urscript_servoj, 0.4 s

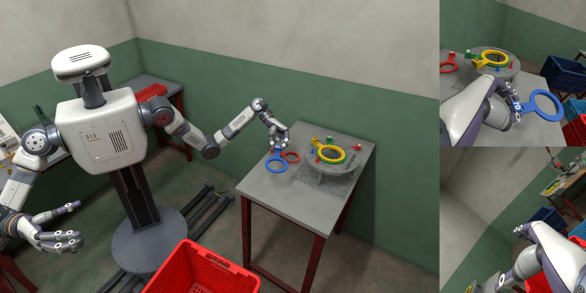R joints 36 41 -15 121 -99 45 -107, 523 -92 1113, -3 100 -7, 100 3 7, 96, tips 15 -12 123, 21 106 124, 4 106 125, -13 107 122, -28 104 102. L joints -5 31 86 98 66 -97 16, 275 668 886, 63 -47 -62, -59 -81 1, 18, tips 15 -29 124, 24 -62 125, 5 -62 125, -9 -40 61, -20 -38 55. Torso joints 591. Base. Camera 1060 117 1653, -74 26 -62, 38 92 -7
servoj([0.6303, 0.7092, -0.2677, 2.1083, -1.7328, 0.7785, -1.8661]) # right
rq_move(0) # right
set_thumb([0.015, -0.012, 0.123]) # right
set_index([0.021, 0.106, 0.124]) # right
set_middle([0.004, 0.106, 0.125]) # right
set_ring([-0.013, 0.107, 0.122]) # right
set_little([-0.028, 0.104, 0.102]) # right
servoj([-0.0938, 0.5483, 1.5051, 1.7035, 1.1528, -1.6860, 0.2717]) # left
rq_move(207) # left
set_thumb([0.015, -0.029, 0.124]) # left
set_index([0.024, -0.062, 0.125]) # left
set_middle([0.005, -0.062, 0.125]) # left
set_ring([-0.009, -0.040, 0.061]) # left
set_little([-0.020, -0.038, 0.055]) # left
set_torso([0.591])
set_base([0.000, 0.000, 0.0000])

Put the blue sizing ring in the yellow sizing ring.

servoj([-0.0518, 0.5282, 1.4628, 1.9002, 0.9017, -1.5857, 0.5813]) # left
rq_move(246) # left
set_thumb([0.018, -0.061, 0.111]) # left
set_index([0.022, -0.048, 0.119]) # left
set_middle([0.005, -0.046, 0.118]) # left
set_ring([-0.010, -0.040, 0.061]) # left
set_base([0.000, 0.000, -0.0001])
